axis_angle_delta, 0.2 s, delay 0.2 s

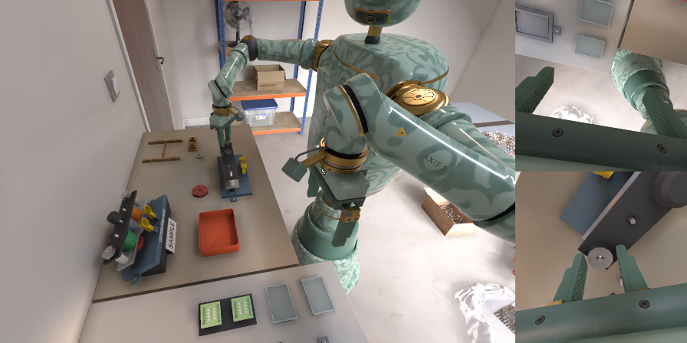R 444 -183 1003, 0 -1 -100, 60 80 -1, 37. L 301 379 1176, 0 0 -100, 0 -100 0, 110. Base. Camera 491 655 1528, -16 -76 -63, -98 20 2

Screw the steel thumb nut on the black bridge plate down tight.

right position: 0.0 -0.1 -0.1; rotation: 0.01 0.01 1.00 48.1
left position: 0.0 0.0 0.0
base: 0.0 0.0 0.0
